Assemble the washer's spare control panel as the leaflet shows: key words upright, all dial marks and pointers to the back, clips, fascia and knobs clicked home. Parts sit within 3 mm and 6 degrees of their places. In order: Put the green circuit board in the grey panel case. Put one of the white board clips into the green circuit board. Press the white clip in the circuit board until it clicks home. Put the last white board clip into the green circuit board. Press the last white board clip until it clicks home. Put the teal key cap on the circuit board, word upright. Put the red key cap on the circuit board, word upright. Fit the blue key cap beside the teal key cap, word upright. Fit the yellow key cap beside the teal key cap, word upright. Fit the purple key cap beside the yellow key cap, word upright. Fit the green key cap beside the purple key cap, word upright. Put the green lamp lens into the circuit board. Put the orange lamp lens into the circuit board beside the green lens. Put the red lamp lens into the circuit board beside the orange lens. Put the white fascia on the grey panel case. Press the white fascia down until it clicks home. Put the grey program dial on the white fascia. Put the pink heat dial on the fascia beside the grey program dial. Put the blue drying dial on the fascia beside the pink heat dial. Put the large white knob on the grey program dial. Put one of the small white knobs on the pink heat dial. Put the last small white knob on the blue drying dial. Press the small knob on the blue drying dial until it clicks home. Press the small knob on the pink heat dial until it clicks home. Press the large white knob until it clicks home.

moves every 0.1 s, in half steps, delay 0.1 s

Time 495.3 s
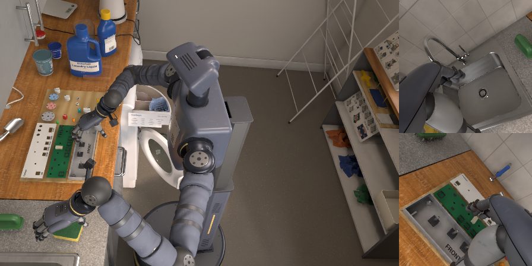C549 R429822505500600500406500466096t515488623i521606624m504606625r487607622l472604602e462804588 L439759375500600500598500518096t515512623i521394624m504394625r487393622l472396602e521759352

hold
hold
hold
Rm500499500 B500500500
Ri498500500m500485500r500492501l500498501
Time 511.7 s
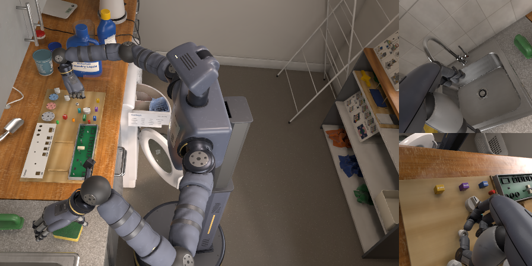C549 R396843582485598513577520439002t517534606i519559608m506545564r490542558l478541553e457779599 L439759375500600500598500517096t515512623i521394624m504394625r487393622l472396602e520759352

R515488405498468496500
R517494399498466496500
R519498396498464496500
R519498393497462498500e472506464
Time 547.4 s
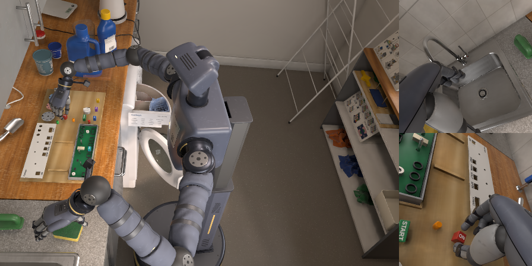C549 R386851559500600500467500405012t515528625i515566626m507543574r490540566l478539560e465787603 L439759375500600500598499517096t515512623i521394624m504394625r487393622l472396602e520759352

Rt500505500i500495500
Rt500503499i500497499m500500499r500500499l501500499
Rt500504499i500497499m500500498
Ri500498500m499500500r499500500l501500500
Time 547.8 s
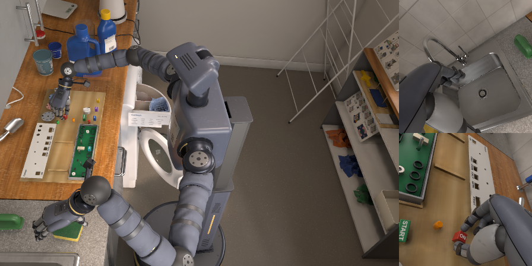C549 R386851559500600500467500406007t515531624i516562625m507544574r490540566l479539559e465787603 L439759375500600500598500517096t515512623i521394624m504394625r487393622l472396602e520759352

Rt500502500i500498500m500500499r500500499l500500499
hold
Rm500500498
R500494500r500500499l500500499
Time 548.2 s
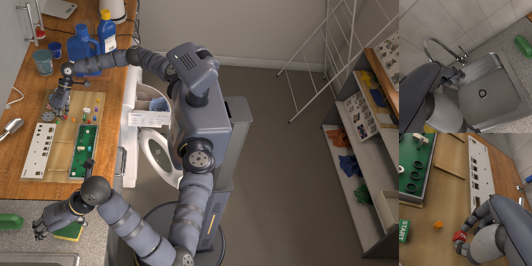C549 R386851559500600500467500406005t515532624i516561625m507544573r490540565l479539558e465787603 L439759375500600500598499517096t515512623i521394624m504394625r487393622l472396602e520759352

R500490500
hold
hold
hold
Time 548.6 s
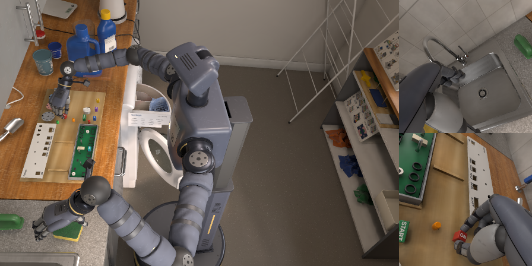C549 R386850559499600500467500406005t515532624i516561625m506544572r490540564l478539558e465786603 L439759375500600500598499517096t515512623i521394624m504394625r487393622l472396602e520759352

R501478498
R502456497500502500500e503476512
R509446485500508500500
R517448468500514500500
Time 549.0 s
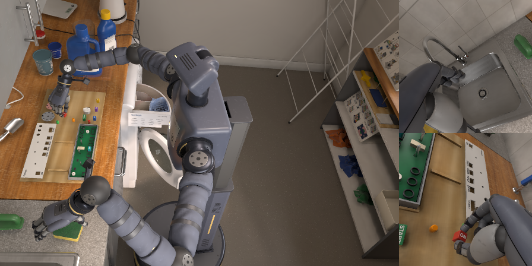C549 R386844559499600500466500406005t515532624i516561625m506544572r490540564l478539558e466782606 L439759375501600500598499517096t515512623i521394624m504394625r487393622l472396602e520759352

R527462445499522502500
R536474427499532502500
R542486416500536500500
R544492410499538502500
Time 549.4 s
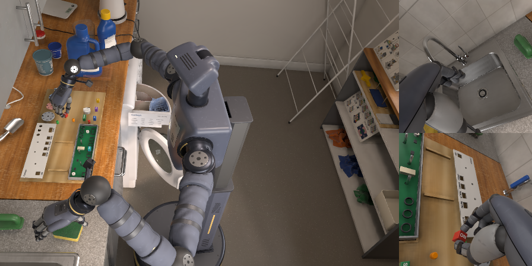C549 R393836546499600501449500414005t515532624i516561625m506544572r490540564l478539558e470779610 L439759375501600500598499517096t515512623i521394624m504394625r487393622l472396602e520759352

R546498404499540502500
R549500401499542502500
R547500403499544502500
R547500403498544503500
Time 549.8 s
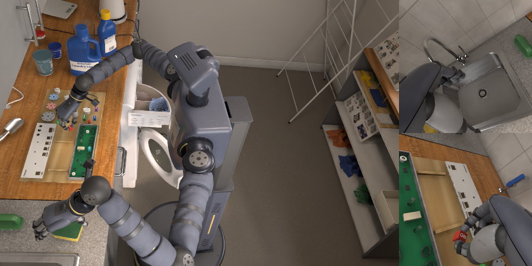C549 R404836522498600501423499436005t515532624i516561625m506544572r490540564l478539558e467784606 L439759375501600500598499517096t515512623i521394624m504394625r487393622l472396602e520759352

R546500401498544503500e456548439
R544500403498542503500
R545500406499542502500
R545502409499540502500
